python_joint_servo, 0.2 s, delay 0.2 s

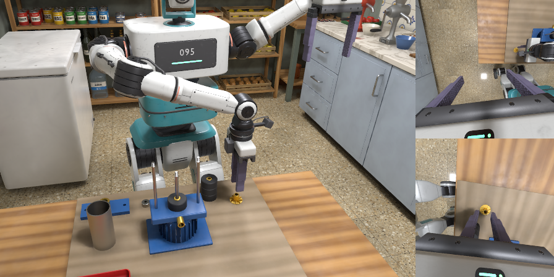R joints 97 -3 -110 83 -80 71 1, 411 73 79, 0 0 -100, 99 -14 0, 36. L joints 155 54 -123 90 -54 113 -147, 380 347 448, 0 0 -100, 0 -100 0, 128. Torso joints 341. Base. Camera 1165 -334 732, -80 32 -50, 36 93 2
right.servo_j([1.685, -0.049, -1.921, 1.449, -1.404, 1.234, 0.021])
right.gripper.move(0.036)
left.servo_j([2.706, 0.938, -2.139, 1.574, -0.947, 1.970, -2.567])
left.gripper.move(0.128)
torso.move(0.341)
base.move(0.000, 0.000, 0.000)

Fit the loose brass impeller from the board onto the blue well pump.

right.servo_j([1.609, -0.068, -1.975, 1.407, -1.459, 1.175, 0.025])
